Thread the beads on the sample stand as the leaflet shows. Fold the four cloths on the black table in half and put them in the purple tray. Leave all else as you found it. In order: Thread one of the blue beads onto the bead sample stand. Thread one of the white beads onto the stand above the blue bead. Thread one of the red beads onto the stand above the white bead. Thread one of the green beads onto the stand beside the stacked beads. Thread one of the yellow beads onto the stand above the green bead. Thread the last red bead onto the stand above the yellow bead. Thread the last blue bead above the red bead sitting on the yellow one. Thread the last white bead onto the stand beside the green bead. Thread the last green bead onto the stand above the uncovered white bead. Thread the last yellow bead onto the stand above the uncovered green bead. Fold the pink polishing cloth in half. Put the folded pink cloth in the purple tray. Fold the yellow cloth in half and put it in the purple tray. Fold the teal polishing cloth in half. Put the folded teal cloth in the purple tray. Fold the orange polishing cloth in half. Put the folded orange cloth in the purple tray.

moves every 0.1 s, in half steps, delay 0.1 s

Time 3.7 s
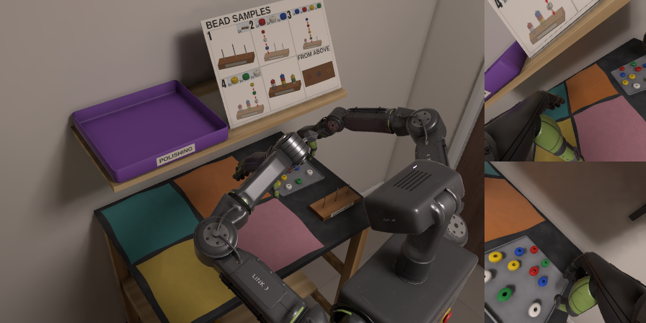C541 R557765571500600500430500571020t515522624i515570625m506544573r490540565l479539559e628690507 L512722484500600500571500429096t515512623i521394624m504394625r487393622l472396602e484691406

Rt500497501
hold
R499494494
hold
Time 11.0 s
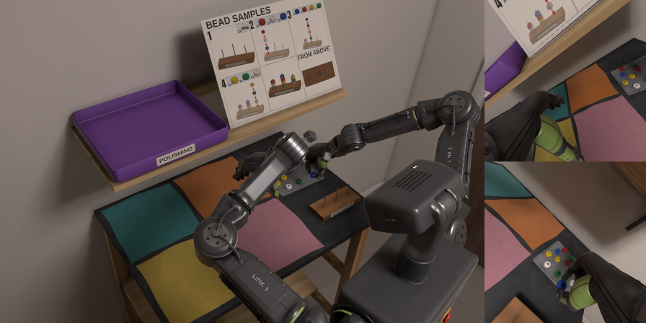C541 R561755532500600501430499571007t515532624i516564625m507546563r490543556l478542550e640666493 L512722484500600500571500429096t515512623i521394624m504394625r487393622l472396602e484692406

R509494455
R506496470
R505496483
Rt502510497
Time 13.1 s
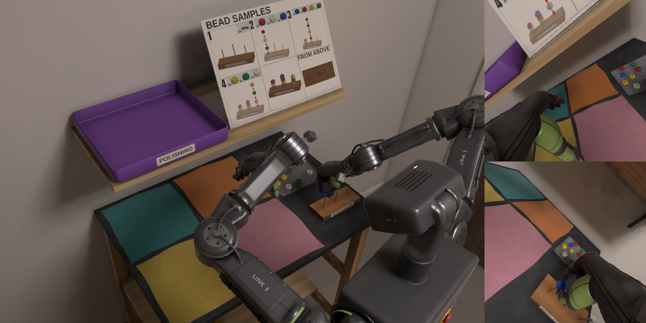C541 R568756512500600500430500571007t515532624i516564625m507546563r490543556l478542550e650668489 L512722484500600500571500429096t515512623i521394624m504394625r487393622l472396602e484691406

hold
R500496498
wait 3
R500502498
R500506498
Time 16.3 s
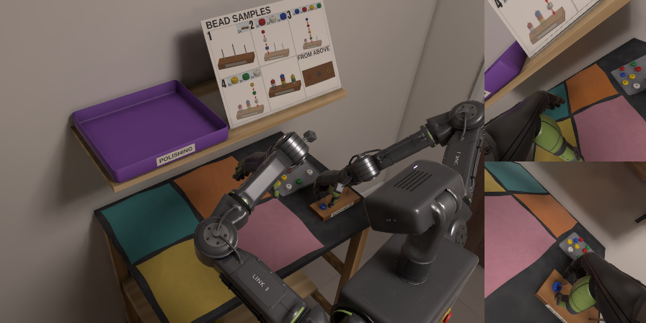C541 R568766512500600500430500571019t515524624i516571625m507545566r490541558l478540553e649675495 L512722484500600500571500429096t515512623i521394624m504394625r487393622l472396602e484691406

Rm500500505
Ri499500500m500499505r500500502l501500504
Rr500500502l500500502
Rr500500502l500500502
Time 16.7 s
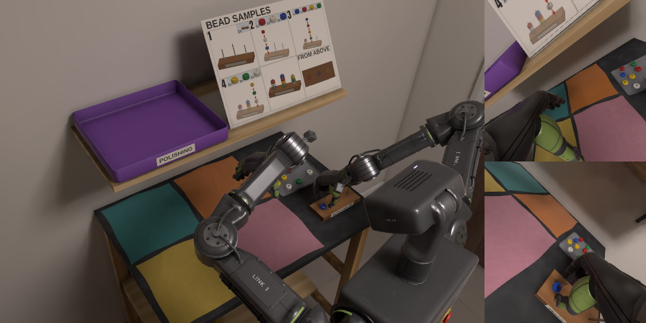C541 R568766512500600500430500571020t515523624i515571625m507544573r490541562l479539558e649675495 L512722484500600500571500429096t515512623i521394624m504394625r487393622l472396602e484691406

Rr500500502
Ri500499500r500500502
Rr500500502
R500490498
R500480498
R499468496
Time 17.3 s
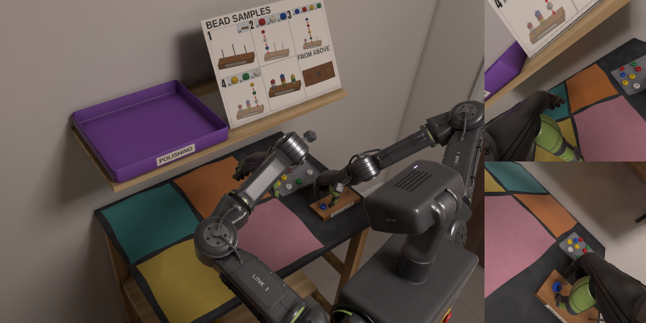C541 R568765512500600500430500571019t515523624i515571626m507543574r490540566l478539560e649675495 L512722484500600500571500429096t515512623i521394624m504394625r487393622l472396602e484691406

R499458496e501464475
R496460509e495462476
R489470529
R485482546
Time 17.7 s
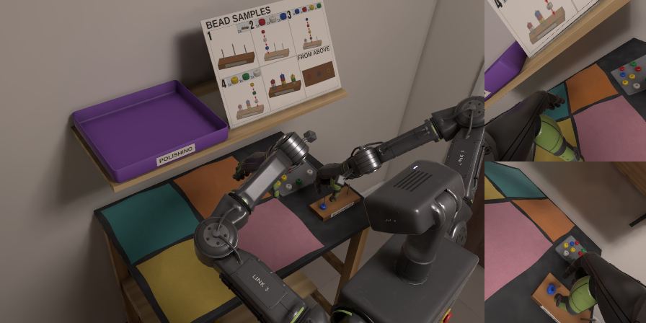C541 R567758513500600500430500571019t515523624i515571626m507543574r490541566l479539560e649668490 L512722484500600500571500429096t515512623i521394624m504394625r487393622l472396602e484692406

R483490560
R484494564
R487498560
R491502555
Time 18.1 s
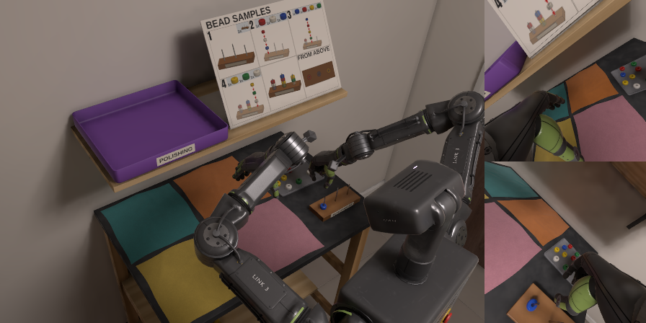C541 R564756526500600500430500571019t515523624i515571625m507543574r490541566l479539560e643666491 L512722484500600500571500429096t515512623i521394624m504394625r487393622l472396602e484692406

R493506555
R494510554e477516519
R497516556e480522520
R499520555e484530524
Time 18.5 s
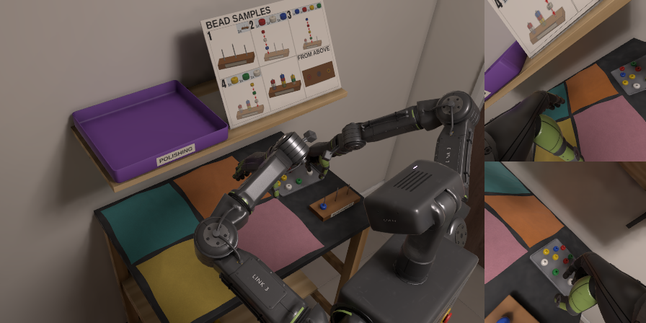C541 R562758538501600500430500571019t515523624i515571626m507543574r490541566l479539560e638668494 L512722484500600500571500429096t515512623i521394624m504394625r487393622l472396602e484691406

R501524555e489538527
R502526553e491540526
R504528548e491542524
R504526540e492536520
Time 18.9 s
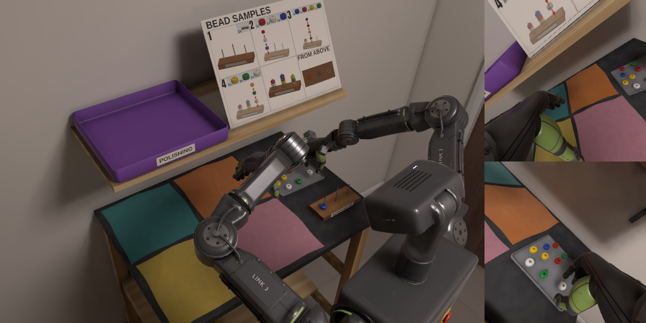C541 R562763551501600500430501571019t515523624i515571626m507543574r490541566l479539560e635675500 L512722484500600500571500429096t515512623i521394624m504394625r487393622l472396602e484691406

R503518526
R501510514
hold
hold
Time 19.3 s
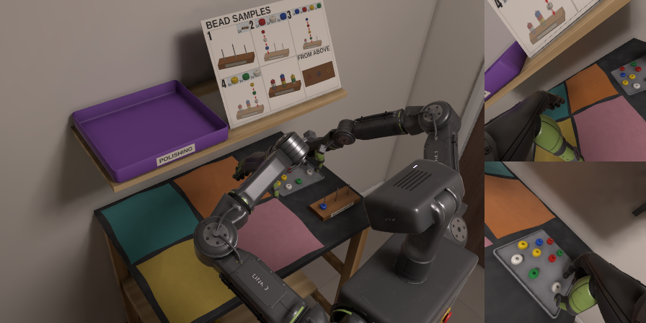C541 R563768558501600500430500571019t515523624i515571626m507543574r490541566l479539560e634681503 L512722484500600500571500429096t515512623i521394624m504394625r487393622l472396602e484691406

hold
hold
hold
R499500496
R499504496
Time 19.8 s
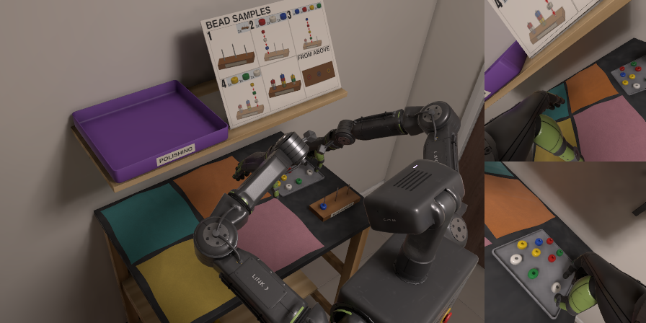C541 R563768558500600500430500571019t515523624i515571626m507543574r490541566l479539560e634681503 L512722484500600500571500429096t515512623i521394624m504394625r487393622l472396602e484691406

R499508496
R499512496
R501512496
R502512498
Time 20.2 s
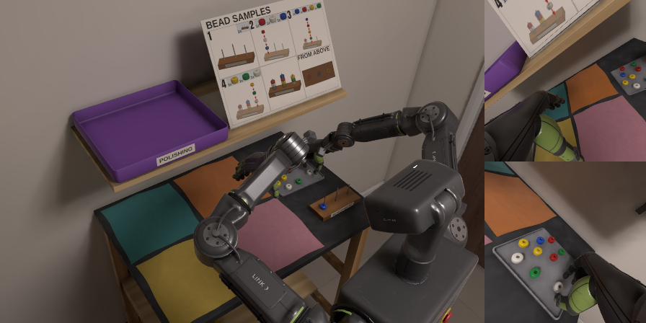C541 R562771558500600500430500571019t515523624i515571626m507543574r490541566l479539560e632682504 L512722484500600500571500429096t515512623i521394624m504394625r487393622l472396602e484691406

R500510498
R499508496
R499504496
R501502496
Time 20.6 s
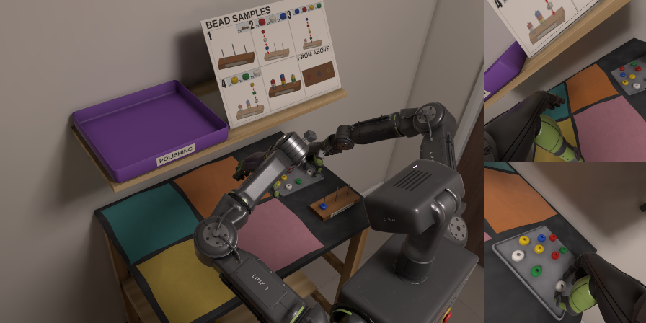C541 R563774558500600500430500571019t515523624i515571626m507543574r490541566l479539560e631683504 L512722484500600500571500429096t515512623i521394624m504394625r487393622l472396602e484691406

hold
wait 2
Rt500505500i500494500
hold
Rt500505500i500494500
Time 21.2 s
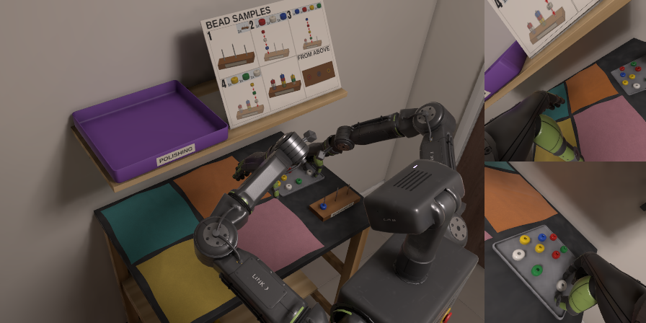C541 R563774558500600500430500571018t515524624i515570626m507543574r490541566l479539560e631683504 L512722484500600500571500429096t515512623i521394624m504394625r487393622l472396602e484691406

Rt500505500i501494500
Rt500504500i501494500
Rt500504500i501494500
Rt500503499i500496499
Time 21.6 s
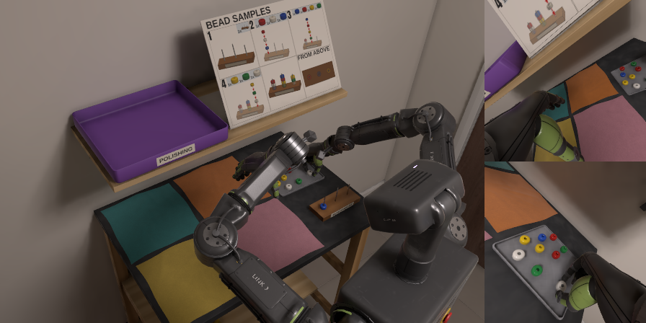C541 R563774558500600500430500571009t515529625i516563626m507544574r490541566l479539560e631683504 L512722484500600500571500429096t515512623i521394624m504394625r487393622l472396602e484691406

Rt501508498i501493497m500500498r500500498l500500498
Rt501512496i502489495m500500497r500500497l501500497
Ri502489496
Rt501512497i502489497m500500497r500500497l501501497
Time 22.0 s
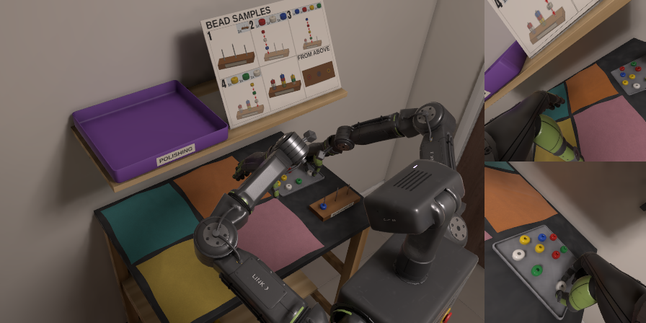C541 R563774558500600500430500571008t515530624i516561625m507544572r490541564l479539558e631683504 L512722484500600500571500429096t515512623i521394624m504394625r487393622l472396602e484691406

Rm500500497r500500497
Ri501488497m500500497l501500498
Rm500500497r500500497l500500498
hold
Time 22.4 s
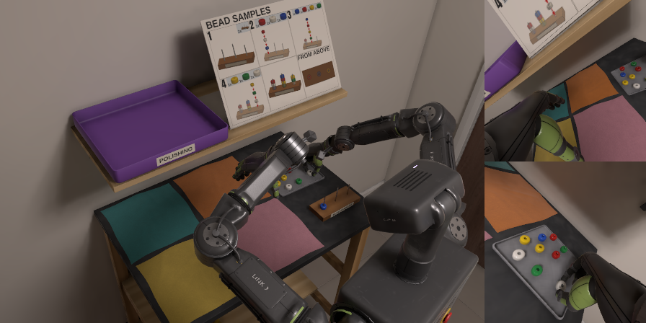C541 R563774558500600500430500571007t516530624i516562626m507544568r490540561l479540555e631683504 L512722484500600500571500429096t515512623i521394624m504394625r487393622l472396602e484691406

Rm500500497r500501497l500500498
hold
R500492498m500500497l500501498
R499482496m500501498r499501499
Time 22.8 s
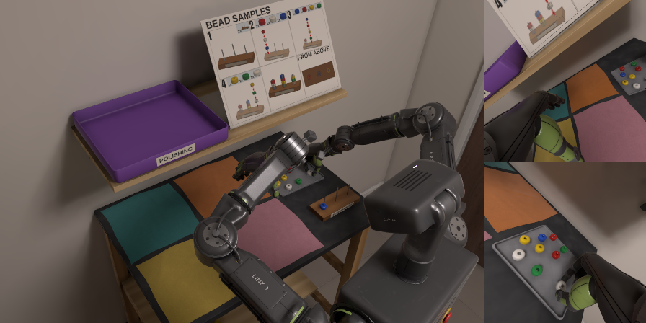C541 R563774558500600500430500571007t516530624i515561626m507544565r491541558l479540553e631683504 L512722484500600500571500429096t515512623i521394624m504394625r487393622l472396602e484691406

R501472496
R503464493
R504462487r500501499l500501499
R503462475
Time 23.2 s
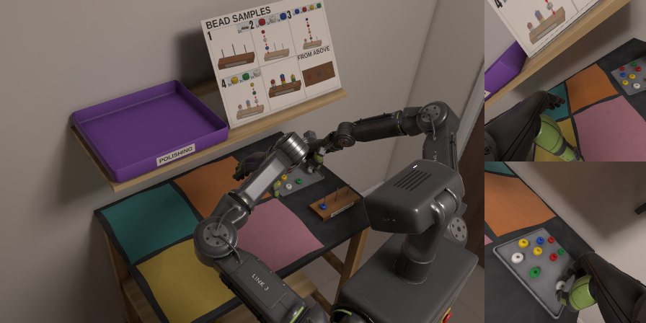C541 R563769557500600500430500571008t516530624i515561626m507545563r490542557l478541552e634681503 L512722484500600500571500429096t515512623i521394624m504394625r487393622l472396602e484691406

R503464463
R503466453
R505470444
R506472438e513462473
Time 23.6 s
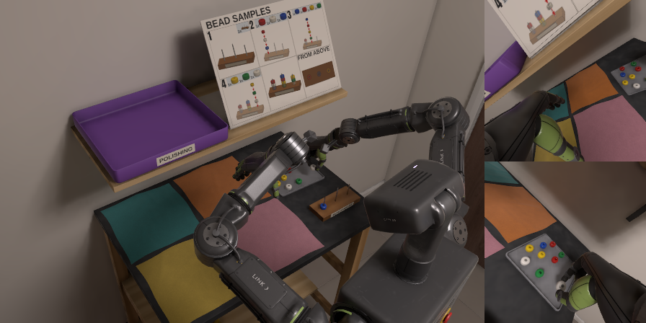C541 R564762551500600500430500571008t516530624i515561626m507545563r490543556l478542551e637675499 L512722484500600500571500429096t515512623i521394624m504394625r487393622l472396602e484691406

R507474433e513462471
R506478429e515468473
R506482429e518476476
R507486431e520484480
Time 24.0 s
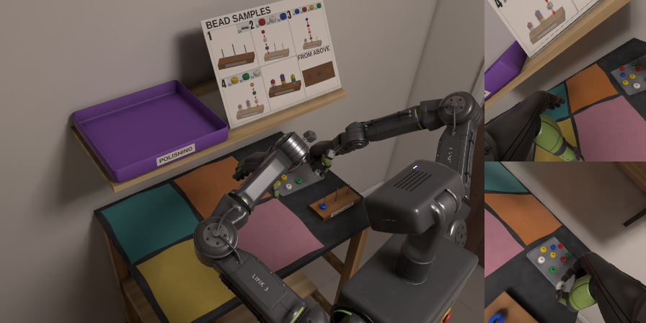C541 R565756537500600501430500571008t516530624i515561626m507545563r490543556l478542551e641667493 L512722484500600500571500429096t515512623i521394624m504394625r487393622l472396602e484691406

R505492434e520490486
R506498438
R505500442
R506504446
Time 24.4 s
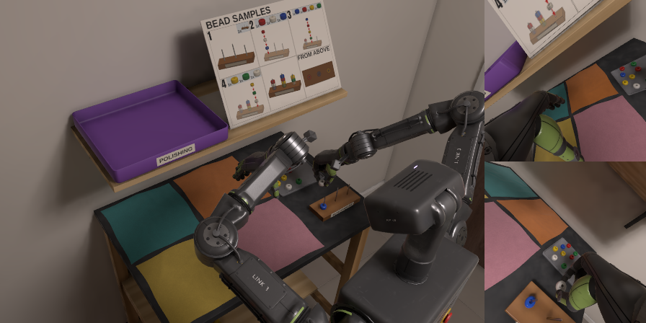C541 R566755523500600501430500571008t516530624i515561626m507545563r490543556l478542551e645664489 L512722484500600500571500429096t515512623i521394624m504394625r487393622l472396602e484691406

R505506454
R504504469
R502500481
R500498490
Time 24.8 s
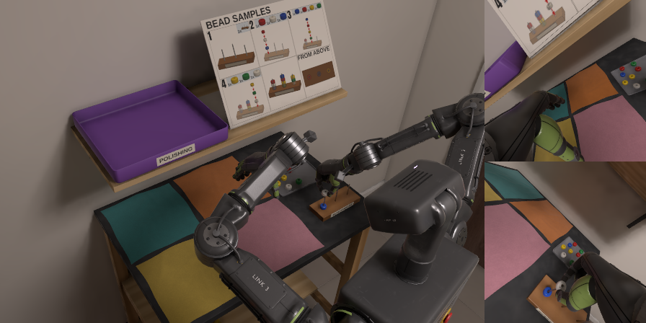C541 R568756513500600501430500571008t516530624i515561626m507545563r490543556l478542551e649666489 L512722484500600500571500429096t515512623i521394624m504394625r487393622l472396602e484691406

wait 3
R500498498
hold
hold
R500502498
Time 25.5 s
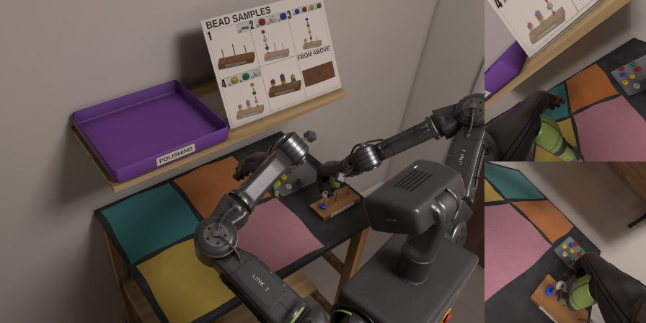C541 R567756512500600500430500571008t516530624i515561626m507545563r490543556l478542551e649666489 L512722484500600500571500429096t515512623i521394624m504394625r487393622l472396602e484691406

R500506498
R500508498
R502508498
R501508496
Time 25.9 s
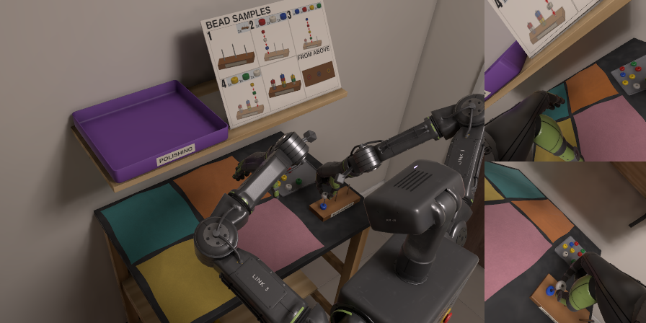C541 R567758513500600500430500571008t516530624i515561626m507545563r490543556l478542551e648667490 L512722484500600500571500429096t515512623i521394624m504394625r487393622l472396602e484691406

R499510496
R500510498
R500512498
R500512498
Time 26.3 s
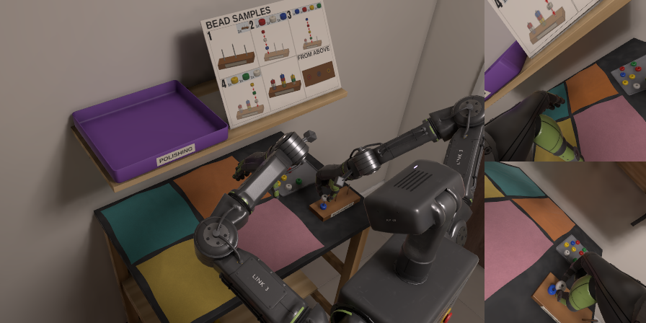C541 R567761512500600500430500571008t516530624i515561626m507545563r490543556l478542551e648670492 L512722484500600500571500429096t515512623i521394624m504394625r487393622l472396602e484691406

R500512498
R500512498
R500510498
R502510498
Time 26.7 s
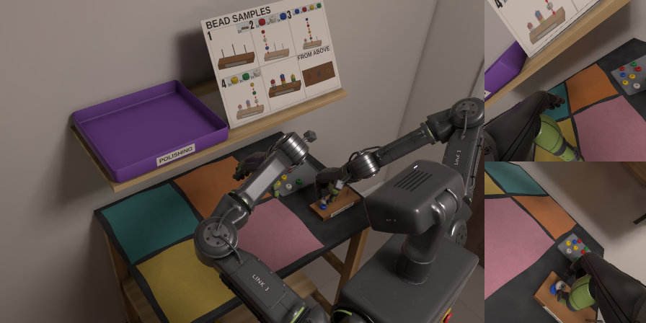C541 R567764512500600500430500571008t516530624i515561626m507545563r490543556l478542551e648672494 L512722484500600500571500429096t515512623i521394624m504394625r487393622l472396602e484691406

R502506498t499512497
R500502498
hold
hold
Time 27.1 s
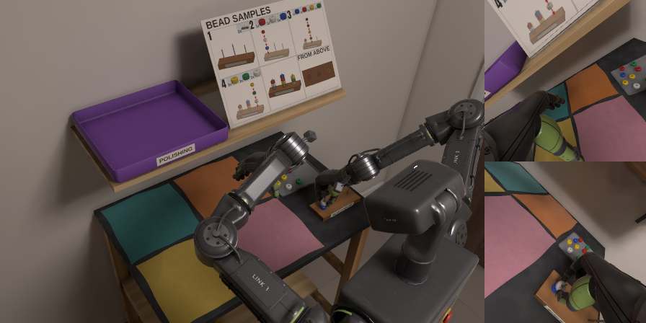C541 R567766512500600500430500571008t515530624i515561626m507545563r490543556l478542551e648674495 L512722484500600500571500429096t515512623i521394624m504394625r487393622l472396602e484691406

Rt500509497i501491497
Rt500503499i500497499
Rt500499500i500501500
Rt500497500i500503500
Rt500495500i500505500
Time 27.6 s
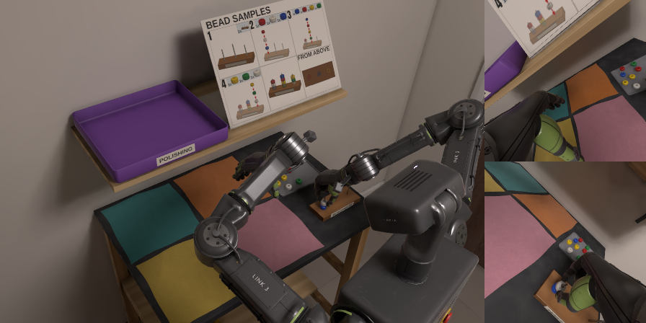C541 R567766513500600500430500571010t515528625i515562626m507545563r490543556l478542551e648674495 L512722484500600500571500429096t515512623i521394624m504394625r487393622l472396602e484691406

Rt500492500i500510500m500500502r500500503l500498504
Rt500496500i499507500m499499507r500499504l500499503
R499498496i500504500m499498508r500498507l501498506
Rm500499507r500499504
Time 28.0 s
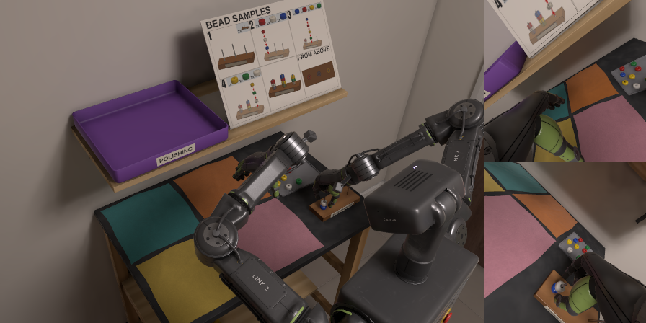C541 R567766513500600500430500571020t515522624i515571626m506543569r490541560l478540554e648674495 L512722484500600500571500429096t515512623i521394624m504394625r487393622l472396602e484691406

Rm500500502r500501504l500500503
Rm500500502r500500502l500500502
Rm500500502r500500502
hold
Rr500499501l501500501
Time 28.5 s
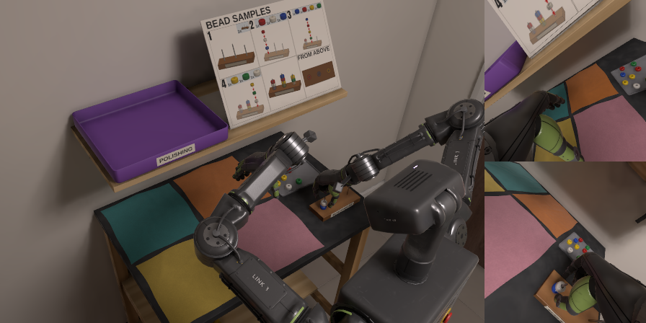C541 R567766512500600500430500571020t515522624i515571626m506543573r490541564l478539558e648674495 L512722484500600500571500429096t515512623i521394624m504394625r487393622l472396602e484691406

Rr500499501
hold
Rr500500501
R500494498
R500484498
R500474498
R501462496
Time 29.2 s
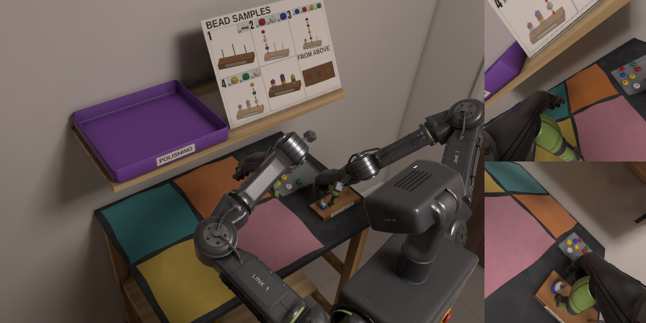C541 R567765513500600500430500571020t515522624i515571626m507543574r490540566l479539559e648673494 L512722484500600500571500429096t515512623i521394624m504394625r487393622l472396602e484691406

R500456498e498460472
R491466514500498500500
R482480534500496500500
R475490550500492500500
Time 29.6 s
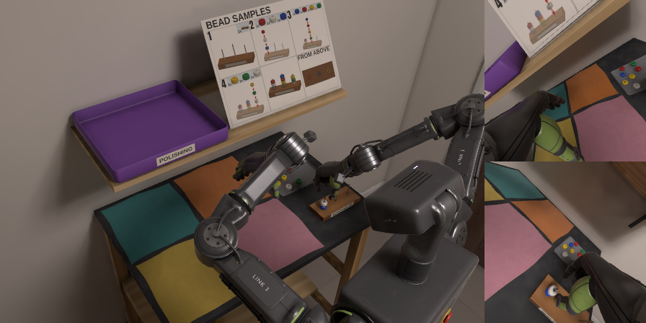C541 R567757514500600500429500571020t515522624i515571626m507543574r490540566l479539559e647666490 L512722484500600500571500429096t515512623i521394624m504394625r487393622l472396602e484692406

R469494561500490500500e473508518
R471496559500490500500e476518523
R474500554500492502500e471514520
R476502552502490502500
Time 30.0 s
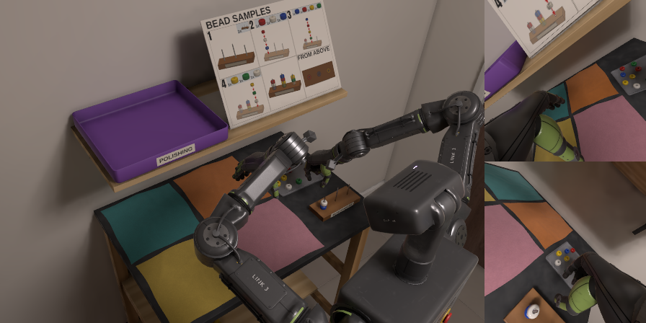C541 R561756526500600499425501566020t515522624i515571626m507543574r490540566l479539559e641667492 L512722484500600500571500429096t515512623i521394624m504394625r487393622l472396602e484692406

R475504550502490500500
R473506550500490500500
R476512552500488500500
R478516551502488502500
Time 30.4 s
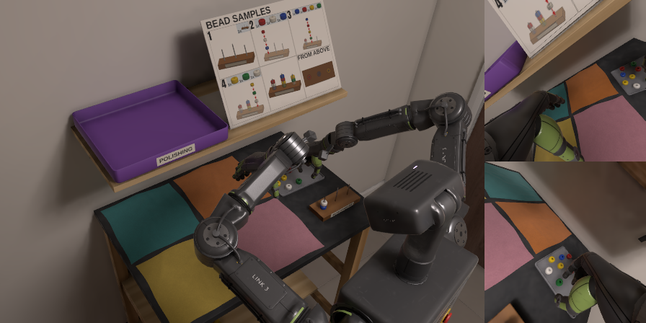C541 R555758538500600499420501560020t515522624i515571626m507543574r490540566l479539559e635672498 L512722484500600500571500429096t515512623i521394624m504394625r487393622l472396602e484691406

R478518551502488502500e479548529
R475518550502486502500e473552528
R475522548502486500500
R476524545502486500500
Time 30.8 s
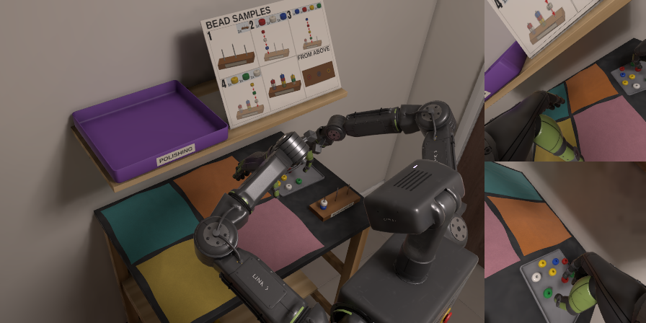C541 R549763552500600500414500551020t515522624i515571626m507543574r490540566l479539559e629686506 L512722484500600500571500429096t515512623i521394624m504394625r487393622l472396602e484692406

R480522541500486502500
R486518531500490502500e472534512
R491512518502494500500e473512505
R493502507e482504502
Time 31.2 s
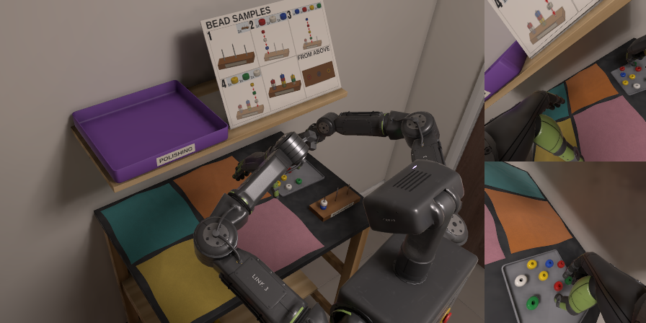C541 R545768560500600499410500544020t515522624i515571626m507543574r490540566l479539559e625693508 L512722484500600500571500429096t515512623i521394624m504394625r487393622l472396602e484691406

Re494504501
hold
hold
hold
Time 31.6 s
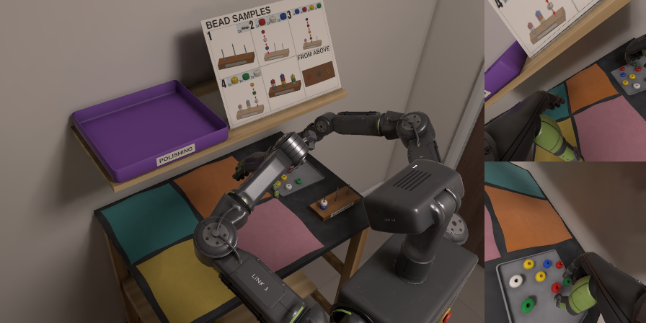C541 R544768561500600500410500543020t515522624i515571626m507543574r490540566l479539559e623694508 L512722484500600500571500429096t515512623i521394624m504394625r487393622l472396602e484691406

R501502496
R499504496e494500499
R500508498e490500500
R500510498e490500500
